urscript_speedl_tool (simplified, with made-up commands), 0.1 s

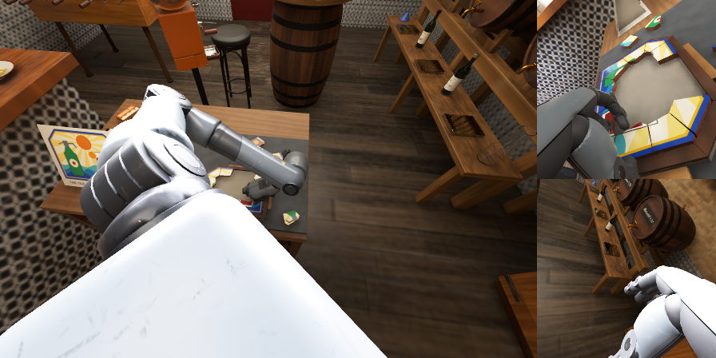R 532 167 107, 0 100 0, 73 0 68, 96, tips 17 -13 122, 29 106 123, 6 107 125, -18 107 121. L -33 660 343, -2 100 1, 99 2 15, 22, tips 17 -20 108, 26 -72 110, 6 -45 64, -13 -42 57. Base. Head 47 57. Camera 1513, 0 84 54, 100 0 0

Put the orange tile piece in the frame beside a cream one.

right: speedl(in_tool([0.000, 0.000, 0.000, 0.00, 0.00, 0.00]), a=5)
right: rq_move(0)
right: set_thumb([0.000, 0.000, 0.000])
right: set_index([0.000, 0.000, 0.000])
right: set_middle([0.000, 0.000, 0.000])
right: set_ring([0.000, 0.000, 0.000])
left: speedl(in_tool([0.002, 0.002, -0.028, 0.00, 0.00, 0.00]), a=5)
left: rq_move(198)
left: set_thumb([0.000, 0.000, 0.000])
left: set_index([0.000, 0.000, 0.000])
left: set_middle([0.000, 0.012, 0.005])
left: set_ring([0.000, 0.000, 0.022])
set_base([0.000, 0.000, 0.00])
set_head([0.00, 0.00])
